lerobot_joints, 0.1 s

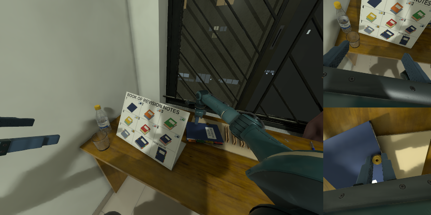R joints 60 43 -46 44 59 -89 123, 558 -482 803, 0 -1 -100, 77 -63 1, 19. L joints 51 60 -17 135 -92 81 13, 403 175 1113, 54 -56 -63, -75 -67 -5, 110. Torso joints 358. Base. Camera 111 -34 1306, 77 -32 -55, -38 -93 0
{"right_j1.pos": 59.7, "right_j2.pos": 42.7, "right_j3.pos": -45.7, "right_j4.pos": 44.4, "right_j5.pos": 58.7, "right_j6.pos": -88.9, "right_j7.pos": 122.6, "right_grip.pos": 17, "left_j1.pos": 51.4, "left_j2.pos": 60.3, "left_j3.pos": -16.9, "left_j4.pos": 134.7, "left_j5.pos": -92.3, "left_j6.pos": 81.0, "left_j7.pos": 13.2, "left_grip.pos": 100, "t1.pos": 358.3, "forward.pos": 0.0, "left.pos": 0.0, "turn_left.pos": 0.0}

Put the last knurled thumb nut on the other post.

{"right_j1.pos": 58.5, "right_j2.pos": 42.0, "right_j3.pos": -42.7, "right_j4.pos": 44.5, "right_j5.pos": 56.3, "right_j6.pos": -89.7, "right_j7.pos": 145.7, "right_grip.pos": 0, "left_j1.pos": 51.4, "left_j2.pos": 60.3, "left_j3.pos": -17.0, "left_j4.pos": 134.7, "left_j5.pos": -92.4, "left_j6.pos": 81.0, "left_j7.pos": 13.2, "left_grip.pos": 100, "t1.pos": 358.2, "forward.pos": 0.1, "left.pos": 0.1, "turn_left.pos": 0.0}
